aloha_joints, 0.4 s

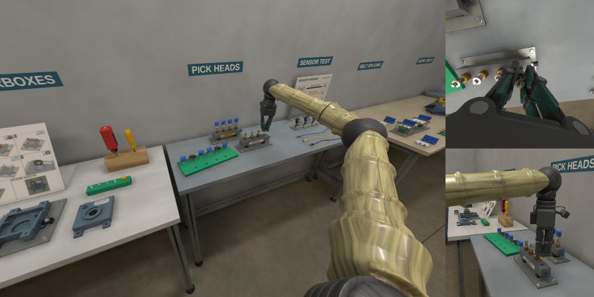R joints 104 65 80 65 -86 -95 -149, 792 -722 975, 0 0 -100, -52 -85 -1, 14. Torso joints 555. Camera 128 -48 1423, 73 -41 -55, -50 -87 0
[1.820, 1.140, 1.404, 1.135, -1.500, -1.665, -2.603, 0.13, 0.555]

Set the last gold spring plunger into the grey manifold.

[1.801, 1.152, 1.389, 1.152, -1.497, -1.623, -2.634, 0.00, 0.555]
